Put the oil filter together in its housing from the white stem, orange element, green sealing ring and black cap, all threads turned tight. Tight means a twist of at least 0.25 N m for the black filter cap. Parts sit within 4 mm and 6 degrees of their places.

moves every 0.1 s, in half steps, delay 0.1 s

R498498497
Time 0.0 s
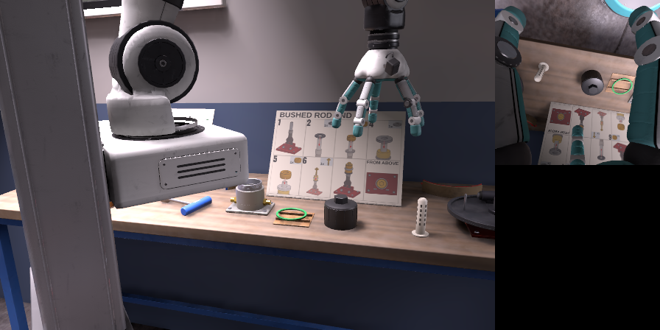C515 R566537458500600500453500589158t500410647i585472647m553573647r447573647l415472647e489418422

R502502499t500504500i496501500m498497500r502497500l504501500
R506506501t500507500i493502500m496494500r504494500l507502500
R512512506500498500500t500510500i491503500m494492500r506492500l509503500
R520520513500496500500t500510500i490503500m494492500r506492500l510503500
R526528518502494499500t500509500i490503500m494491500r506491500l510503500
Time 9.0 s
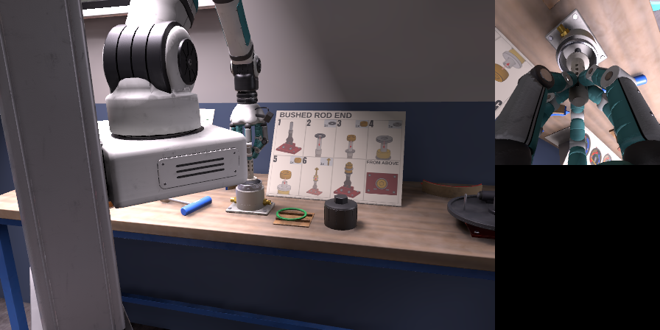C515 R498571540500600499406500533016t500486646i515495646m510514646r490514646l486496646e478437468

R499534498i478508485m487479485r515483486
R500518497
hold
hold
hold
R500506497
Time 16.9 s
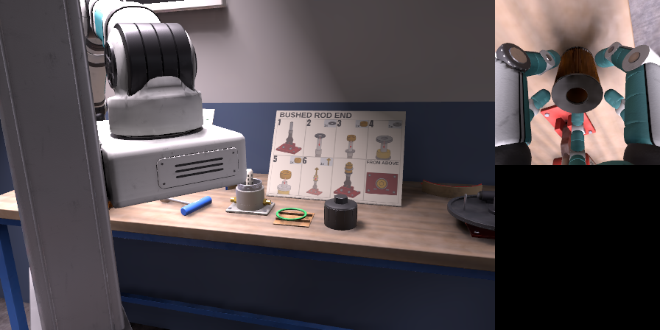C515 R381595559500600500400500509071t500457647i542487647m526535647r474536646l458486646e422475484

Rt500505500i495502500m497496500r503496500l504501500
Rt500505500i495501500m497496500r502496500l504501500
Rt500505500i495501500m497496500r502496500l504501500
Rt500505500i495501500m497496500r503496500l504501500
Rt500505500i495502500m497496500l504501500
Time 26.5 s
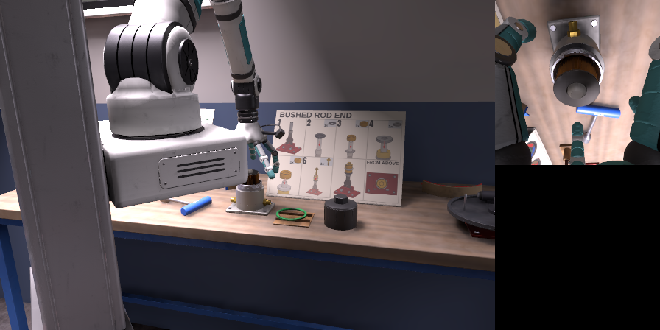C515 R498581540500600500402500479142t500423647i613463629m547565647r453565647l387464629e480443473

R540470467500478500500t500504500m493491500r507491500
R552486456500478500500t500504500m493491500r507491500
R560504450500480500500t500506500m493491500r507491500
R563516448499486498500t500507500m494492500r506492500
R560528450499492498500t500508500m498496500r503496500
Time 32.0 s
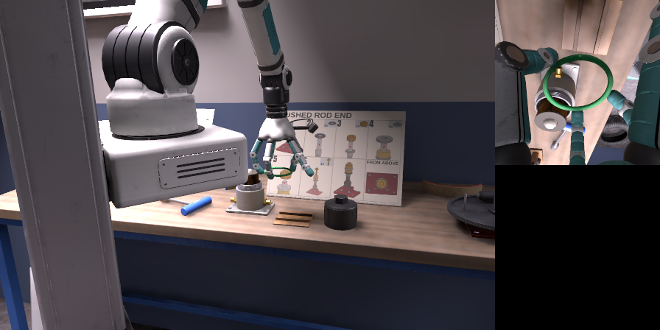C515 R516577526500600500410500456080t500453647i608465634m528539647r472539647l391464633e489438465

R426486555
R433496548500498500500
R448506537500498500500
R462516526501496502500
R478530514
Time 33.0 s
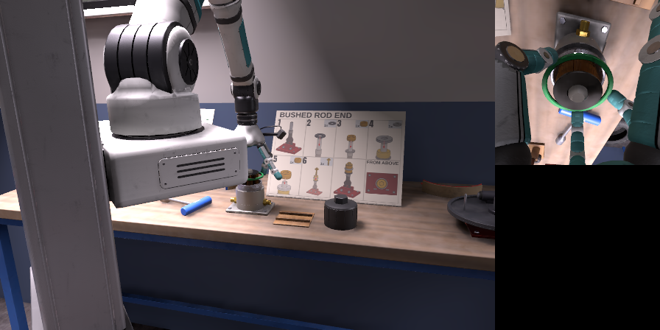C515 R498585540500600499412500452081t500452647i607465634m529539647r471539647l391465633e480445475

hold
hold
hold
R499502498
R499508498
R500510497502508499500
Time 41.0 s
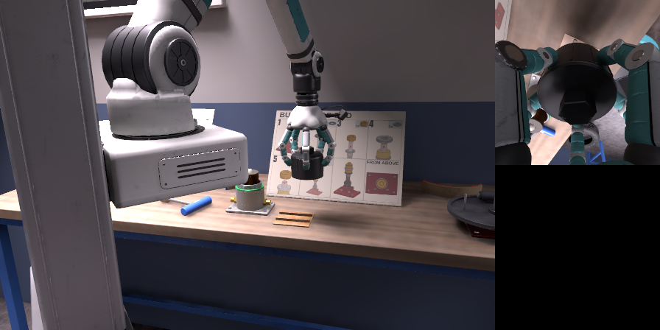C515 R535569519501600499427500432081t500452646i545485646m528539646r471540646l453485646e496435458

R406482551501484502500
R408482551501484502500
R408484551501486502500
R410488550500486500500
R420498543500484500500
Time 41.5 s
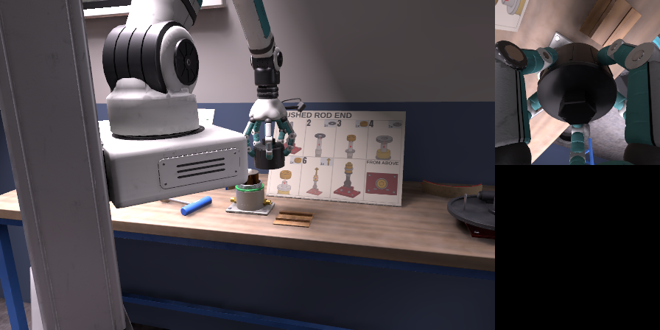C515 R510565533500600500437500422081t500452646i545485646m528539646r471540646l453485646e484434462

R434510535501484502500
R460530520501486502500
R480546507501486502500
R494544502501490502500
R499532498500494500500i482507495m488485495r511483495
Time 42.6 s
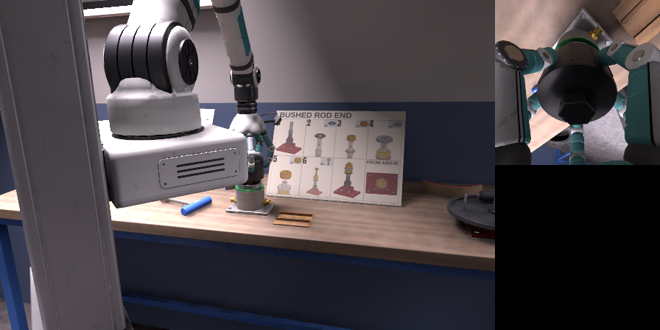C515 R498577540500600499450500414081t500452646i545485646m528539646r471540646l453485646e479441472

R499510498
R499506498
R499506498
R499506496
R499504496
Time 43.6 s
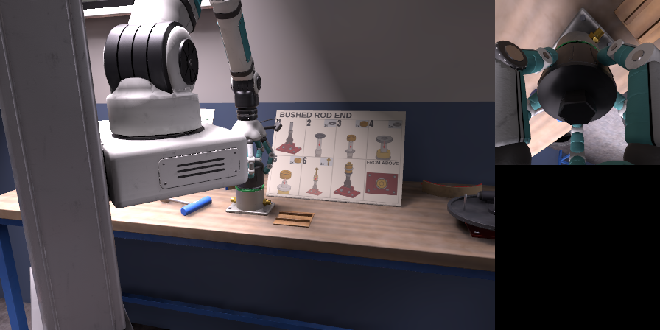C515 R498581540500600500444500417081t500452646i545485646m528539646r471540646l453485646e480443474

R499500498500594500500
R499498498502604499500
R499498498502606499500
R499498498500606500500
R500498497500606500500
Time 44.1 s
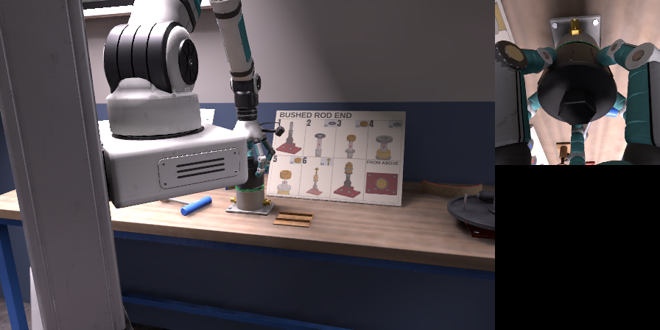C515 R498581540500600500401500486081t500452646i546485646m528539646r471540646l454485646e480443473

R500498497500606500500
R499498498500606500500
R499498498500606500500
R502498499500604500500
R502498499500604500500
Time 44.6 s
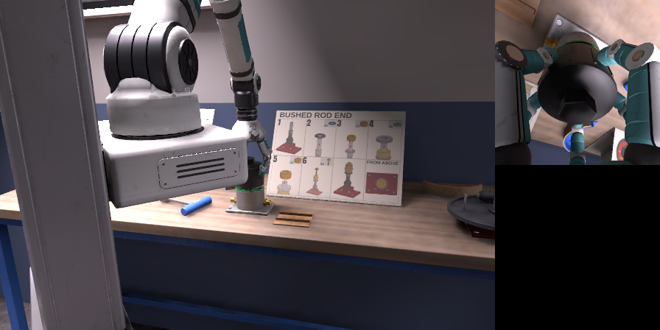C515 R498581540500600500434500575081t500452646i546485646m528539646r471540646l454485646e480443474

R502498499500606500500
R502498499500606500500
R502498499500606500500
R500498497500606500500
R500498497500606500500
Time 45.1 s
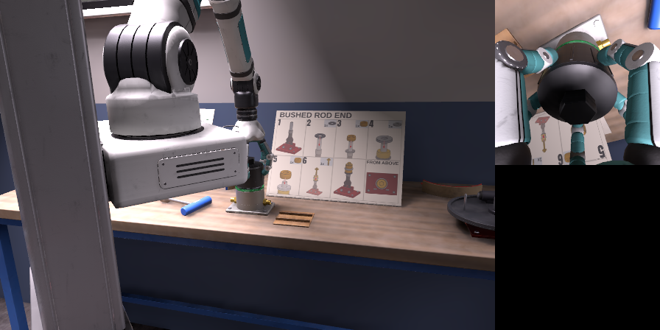C515 R498581540500600500525500597081t500452646i546485646m528539646r471540646l454485646e480443474

R502498496500604500500
R502496496500604500500l518507495
R502496496500606500500
R502496496500606500500
R502496496500606500500
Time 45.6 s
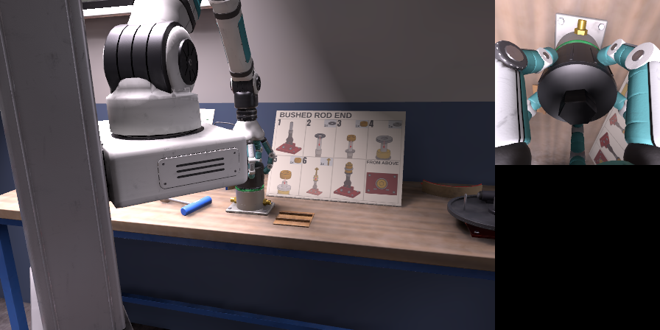C515 R498581540500600500594500533081t500452646i546485646m528539646r471540646l454485646e480443474

R502496496500606500500
R502496496500606500500
R502496496500604500500
R501496494500604500500
R501496494500606500500
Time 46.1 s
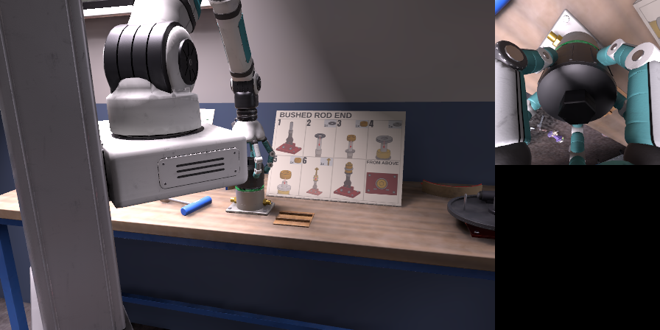C515 R498582540500600500580500440081t500452647i545485646m528539646r471540646l453485646e480443474

R499496496500606500500
R499496496500594500500
R499496496500578500500
R499496496500550500500
hold
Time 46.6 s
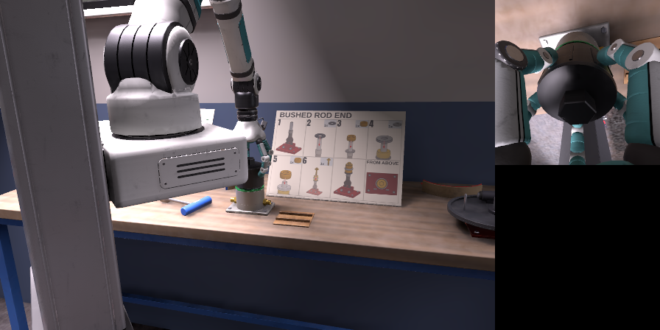C515 R498582540500600500504500400081t500452647i545485646m528539646r471540646l453485646e480443474

hold
Rt500513497i484506496m489486496r510485496l517506496
R499496496500498500500t500506499i493503499m495494499r505493499l508503499
R499496496500496500500t500499500i500500501m500500501r500500501l500500501
R499496496500494500500i501500500m501500500r500501500l499500500
R499496496500492500500m501500500r500501500
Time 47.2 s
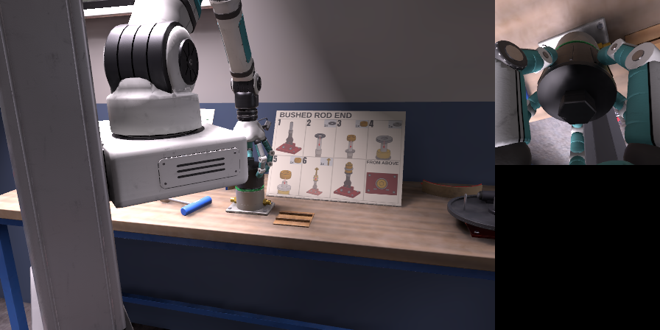C515 R498582540500600500496500400082t500451647i546485647m529540647r471540647l453484647e480443474

R500498497500484500500t500500499i500500499m500501499r500501499l500500499
R499498498500458500500t500499500i501500500m501502500r499502500l499500500
R498498497500432500500t500496500i504499500m502504500r497504500l496499500
R498498497500410500500t500496500m502503500r498503500
R500498497500398500500t500497500r499501500l498500500
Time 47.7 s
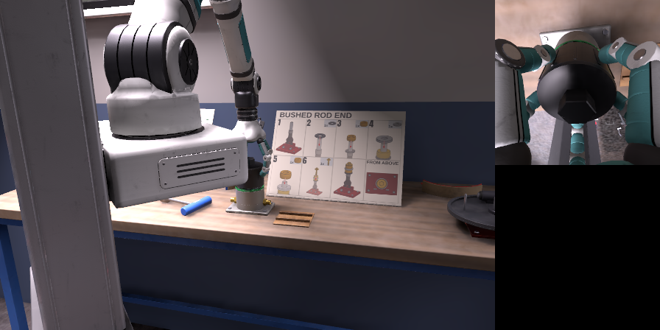C515 R498582540500600500526500404088t500448647i548484646m530542647r469543646l450483647e480443474

R500498497500394500500m501501500
R500496497501392502500
R499496498501392502500
R499498498500392500500
R499498498500392500500
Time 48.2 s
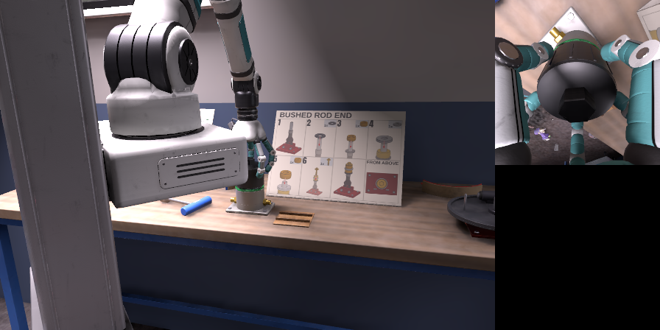C515 R498581540500600500595500468092t500445647i551484646m531544646r468544646l448483647e480443474

R500498497500392500500
R500498497500392500500
R499498496500392500500
R498498497500392500500
R499498498500392500500
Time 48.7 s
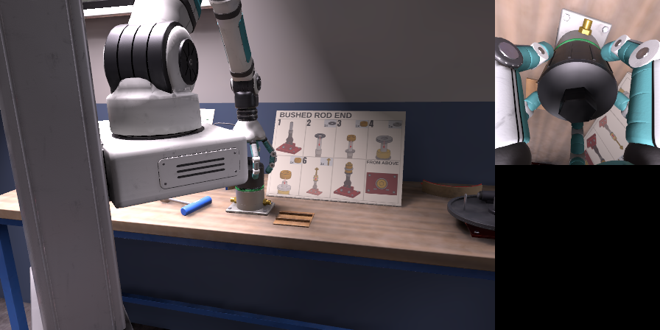C515 R498581540500600500578500563092t500445647i551484646m531544646r468544646l448483647e480443474

R499498498500392500500
R500498497500392500500
R499496496500392500500
R498496497500394500500
R499498498500394500500
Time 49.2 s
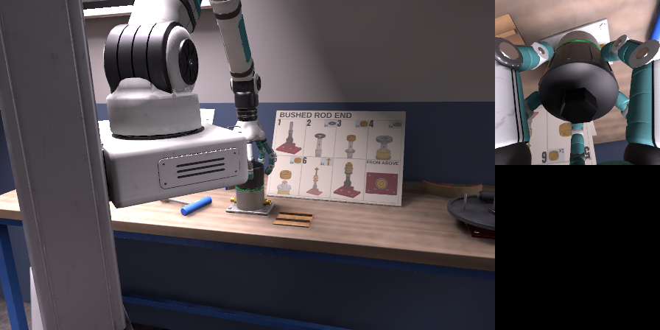C515 R498581540500600500488500599092t500445647i551484646m531544646r468544646l448483647e480443474

R499498498500392500500
R500498497500392500500
R499498496500392500500
R499498496500392500500
R499498498500392500500
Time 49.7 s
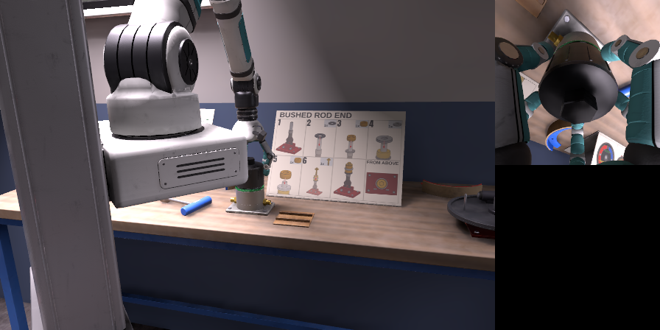C515 R498581540500600500410500544092t500445647i551484646m531544646r468544646l448483647e480443474

R499498498500392500500
R499498498500392500500
R499498496500392500500
R499498496500396500500
R500496497500410500500
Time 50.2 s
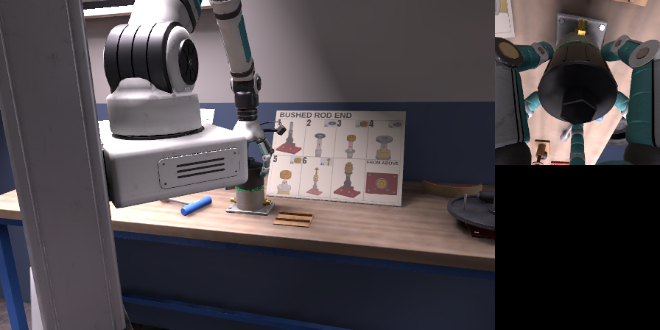C515 R498582540500600500415500447092t500445647i551484646m531544646r468544646l448483647e480443474

R499496498500430500500
R499498498500460500500
hold
hold
hold
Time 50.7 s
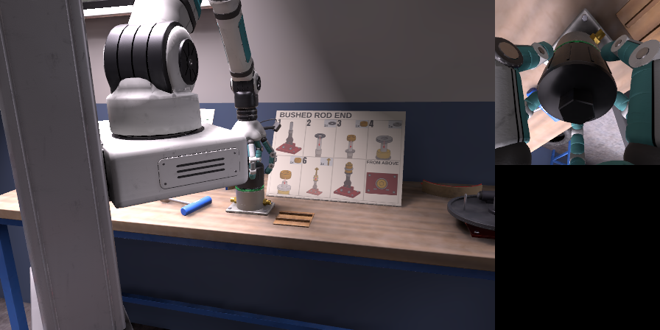C515 R498581540500600499453500412092t500445647i551483646m531544646r468544646l448483647e480443474

R499498496501502502500t500503500i497501500m498497500r502497500l503501500
R499498496501506502500t500505500i495501500m497496500r503496500l505501500
R500496497502510499500t500505500r503496500
R499496498502516499500t500505500i495501500m497496500r503496500l505501500
R499498498500534500500t500505500i496502500m497496500r500499500l501500500
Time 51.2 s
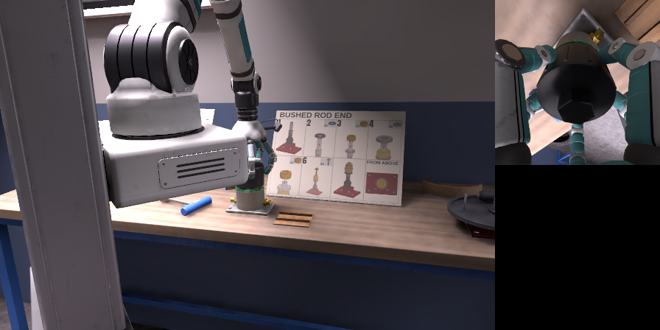C515 R498581540500600500448500414085t500450647i547484646m529541647r470541647l451484647e480443474

R499498498500558500500t500502500i497501500m498497500r501497500l503501500
R499498498500580500500t500507498i490504498m494491498r506491498l510503498
R499498498500596500500t500512497i483505496m490485496r511484496l518505496
R499498498500604500500t500514497i481506495m488483495r512483495l520506495
R500496497500604500500t500513497r511483495
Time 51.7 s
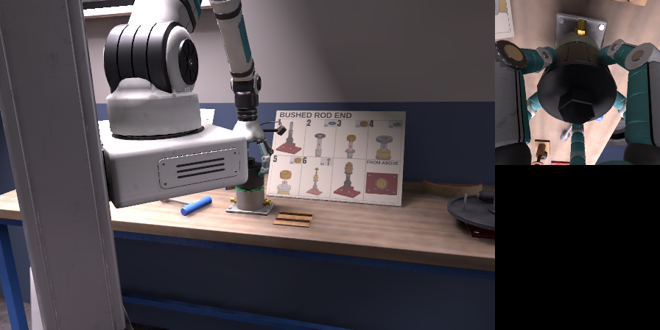C515 R498582540500600500406500465081t500452646i546485646m529539647r472540647l453485646e480443474

R500496497500604500500
R500496497500604500500m488484495
R500496497502604499500
R500496497502604499500
R500496497500604500500
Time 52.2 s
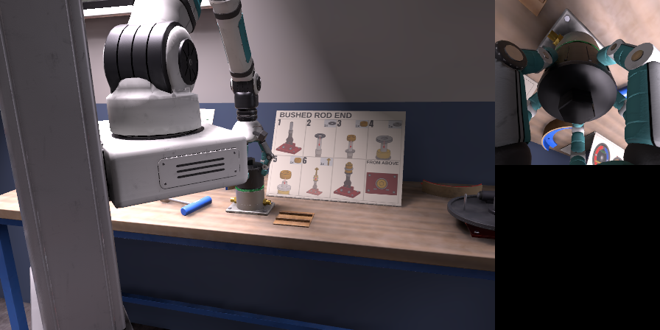C515 R498582540500600500418500558081t500452646i545485646m528539647r472540647l453486647e480443474

R502496499500604500500
R500496497500604500500
R500496497500604500500
R500496497500604500500
R500496497500604500500
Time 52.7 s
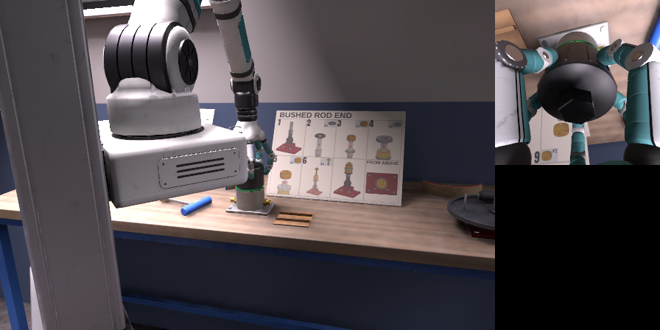C515 R498582540500600500501500600081t500452646i546485646m529539647r472540646l453486646e480443474

R502496496500604500500
R502496496499604498500i481507495m487485495r509483495l518504495
R502496496499602498500
R500494497500602500500
R502494496500604500500
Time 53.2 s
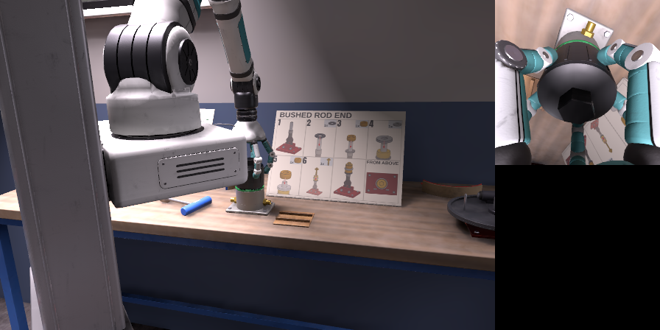C515 R498582540500600500583500556081t500451646i546485646m528539647r472540646l453485646e480443474

R501494494500604500500
R499494496500604500500
R499494496500604500500
R499494496499604498500
R499494496500604500500
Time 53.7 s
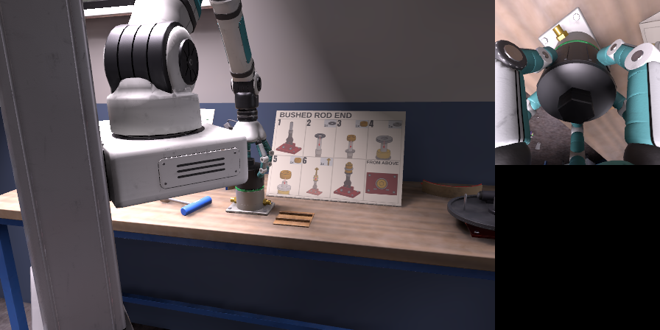C515 R498582540500600500593500464081t500451646i545485646m528539647r471539646l453484646e480443474

R499494496500604500500
R499494496500604500500
R499494496500604500500
R499494496500592500500
R498494497500576500500i482506495m489485495r511485495l519507495
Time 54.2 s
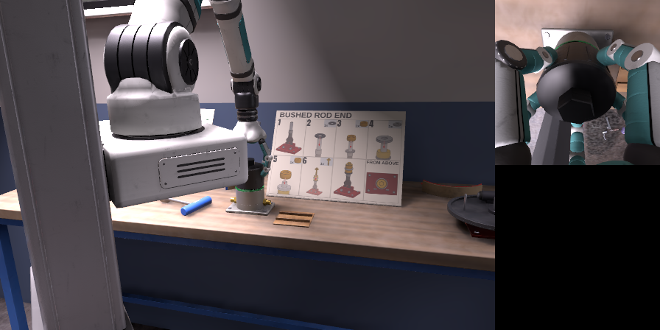C515 R498582540500600500524500403081t500451646i545485646m527539647r471539646l453484646e480443474

R499494498500548500500
R499494498500520500500
hold
hold
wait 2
R499490498
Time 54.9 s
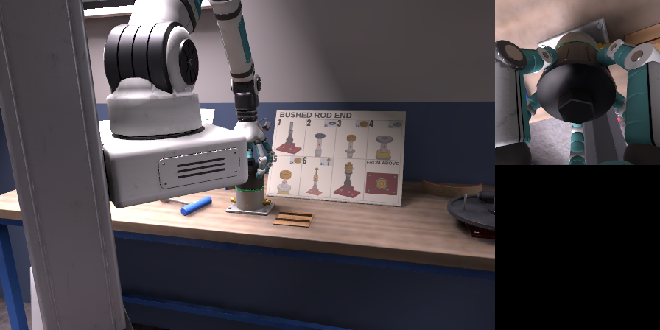C515 R498582540500600500495500400081t500451646i545485646m528539647r471540646l453485646e480443474

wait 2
Rt500509498i488503497m493489497r507490497l512504497
R499490498500498500500t500502500i497501500m498497500r502497500l503501500
R499490498500496500500t500499500i501500500m500501500r500501500l499500500
R499490498500496500500
R499492498500492500500t500499500i500499500m500500499r500500499l499500500
R499496496500484500500t500499500i500499500r499500500
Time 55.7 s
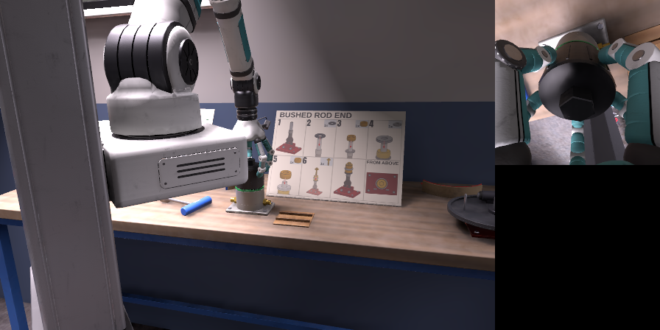C515 R498581540500600500498500400085t500450647i547485647m529542647r470542647l451484647e479443474

R499500496500460500500t500496500i503498500m502502500r498502500l497499500
R500500497500432500500i504498500m503502500r498503500l496499500
R500498497500410500500r499502500
R499498496500398500500m502502500l499499500
R499498496500394500500m501501500
